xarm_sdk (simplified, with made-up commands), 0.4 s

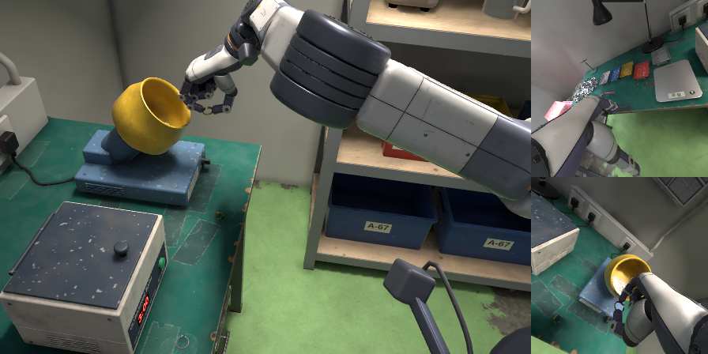R 381 -713 196, 0 1 -100, 87 -50 -1, 7, tips 18 31 106, 18 62 108, 7 45 65, -10 42 57, -22 41 52. L 499 -53 260, 0 0 -100, -100 0 0, 96, tips 15 12 123, 21 -106 124, 4 -106 125, -13 -107 122, -28 -104 102. Base. Camera 583 -16 672, -33 -68 -66, -92 38 6
right.set_servo_cartesian([381.2, -712.8, 195.9, -179.5, -0.4, 60.2])
right.set_gripper_position(61)
right.move_thumb(17.7, 31.3, 106.3)
right.move_index(17.8, 61.8, 108.0)
right.move_middle(6.6, 44.6, 64.7)
right.move_ring(-10.4, 42.0, 57.4)
right.move_little(-21.8, 41.3, 52.3)
left.set_servo_cartesian([498.6, -52.9, 260.2, -180.0, 0.0, -90.0])
left.set_gripper_position(850)
left.move_thumb(15.1, 12.0, 123.1)
left.move_index(21.1, -105.7, 124.2)
left.move_middle(4.0, -106.3, 125.3)
left.move_ring(-12.5, -106.8, 121.6)
left.move_little(-28.1, -104.4, 102.2)
base.move(0.0, 0.0, 0.0)

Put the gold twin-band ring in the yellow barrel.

right.set_servo_cartesian([425.5, -750.6, 174.4, -179.8, -0.2, 60.3])
right.set_gripper_position(23)
right.move_thumb(17.5, 33.0, 105.1)
right.move_index(18.9, 58.2, 106.3)
right.move_middle(6.6, 44.7, 64.7)
right.move_ring(-10.6, 42.2, 57.1)
right.move_little(-21.4, 41.3, 52.2)
left.set_servo_cartesian([498.6, -52.8, 260.1, -180.0, 0.0, -90.0])
base.move(0.1, 0.1, 0.0)
